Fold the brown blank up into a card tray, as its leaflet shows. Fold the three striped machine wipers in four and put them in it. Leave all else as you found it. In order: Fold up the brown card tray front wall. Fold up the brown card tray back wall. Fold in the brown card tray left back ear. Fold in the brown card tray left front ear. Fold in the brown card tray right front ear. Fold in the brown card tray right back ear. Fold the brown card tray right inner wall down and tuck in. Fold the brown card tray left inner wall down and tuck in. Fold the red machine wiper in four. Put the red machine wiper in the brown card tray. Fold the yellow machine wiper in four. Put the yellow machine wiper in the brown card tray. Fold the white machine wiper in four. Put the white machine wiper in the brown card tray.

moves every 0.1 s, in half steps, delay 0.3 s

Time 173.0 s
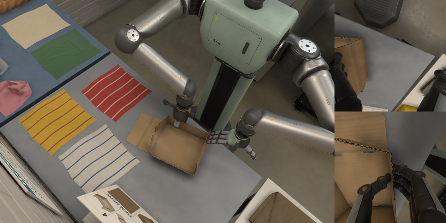C559 R540787403499600499542502591000t500495643i523509645m500509645r477510645e484673423 L597772367500600500590500457126t500603625i523399630m500398629r477399629e654673330

Lr500499499
Lm500499499
Lt500498502i500502501m500502501r500502501
R498508501i500486494 L495500504500498503500t500494505i500506504m500506504r500506504
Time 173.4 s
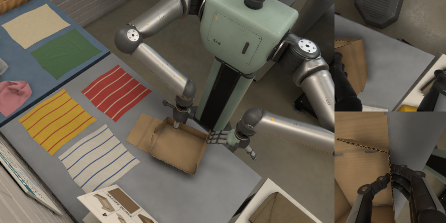C559 R540787403499600499543502590000t500494644i523509645m500509645r477509645e484673423 L597772367500600500590500457126t500603625i523399630m500398629r477399629e654673330

L491500505502496506500t500491508i500509506m500509506r500509506
L489500506503498508500t500489510i500511507m500511507r500511507
L488498504503500508500t500488510i500512508m500511508r500512508
L488498504503500508500t500488509i500510506m500510506r500510506
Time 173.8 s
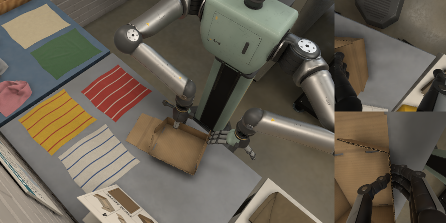C559 R540787403499600499543502590000t500494644i523509645m500509645r477509645e484673423 L597772367498600500591502458126t500600627i523403632m500402632r477403632e654673330

L488498504503500508500t500487508i500509506m500509506r500509506
L488498504503500508500t500487508i500510506m500510506r500510506
L488496504503500508500t500487506i500511505m500511505r500511505
L488496504503500508500t500489504i500511504m500511504r500511504
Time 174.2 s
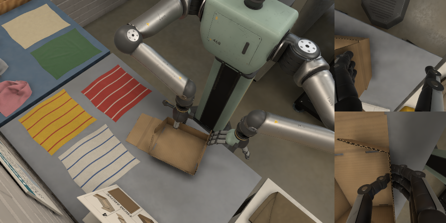C559 R540787403499600499542502591000t500494644i523509645m500509645r477509645e484673423 L594772368492600503590508458126t500588638i523416640m500416640r477415640e658674331

L488496504503500508500t500491502i500510502m500511502r500510502
L488498504503500508500t500496501i500509501m500510501r500509501
L488500504503500508500t500498500i500509500m500510500r500509500
L490500503503500508500t500497500i500510500m500510500r500509500
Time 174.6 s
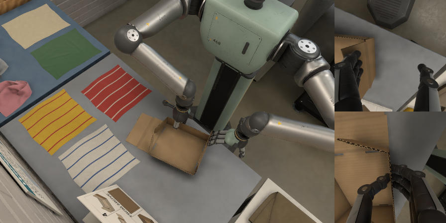C559 R540787403499600499542502591000t500494644i523509645m500509645r477509645e484673423 L592771368487599505590514458126t500575644i523427646m500427646r477427646e661675332

Rt500518491m500488495 L488502504505500509500t500494500i500510500m500511500r500510500
L488502504503500508500t500491500i500510500m500511500r500510500
L488502504503500508500t500489500i500511500m500511500r500511500
L487500505503500508500t500489500i500511500m500511500r500511500
